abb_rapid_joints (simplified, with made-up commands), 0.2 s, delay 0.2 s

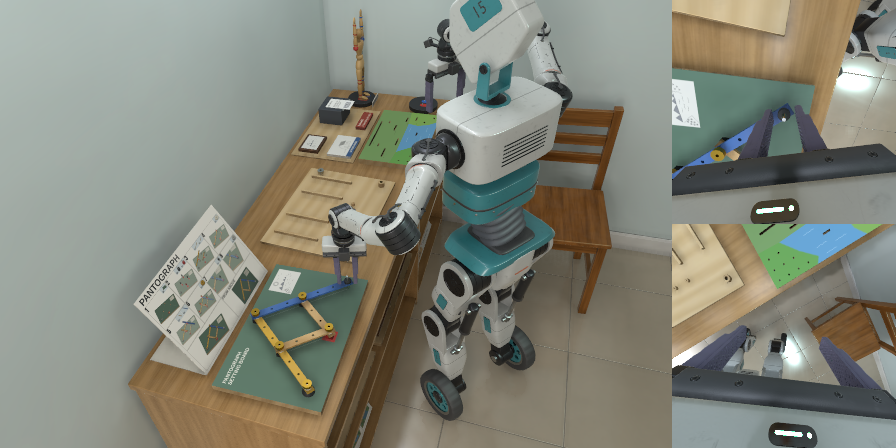R joints 108 37 -88 105 -72 99 -111, 417 -143 331, 0 0 -100, 0 -100 0, 128. L joints 86 130 -119 132 -111 65 -29, 133 483 64, 0 0 -100, -57 -82 0, 38. Torso joints 391. Base. Camera -909 1079 1344, 66 -36 -66, -54 -84 -8
T_ROB_R: MoveAbsJ [108.2,37.2,-87.6,105.0,-72.3,99.0,-110.5], v10, fine, tool0;
T_ROB_R: g_MoveTo 128.0;
T_ROB_L: MoveAbsJ [86.1,129.9,-119.4,131.6,-111.1,64.5,-29.2], v10, fine, tool0;
T_ROB_L: g_MoveTo 38.4;
Set_torso [391.0];
Set_base [0.0,0.0,0.0];

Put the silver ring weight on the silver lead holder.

T_ROB_L: MoveAbsJ [85.0,131.2,-115.6,133.0,-108.7,66.6,-30.1], v80, fine, tool0;
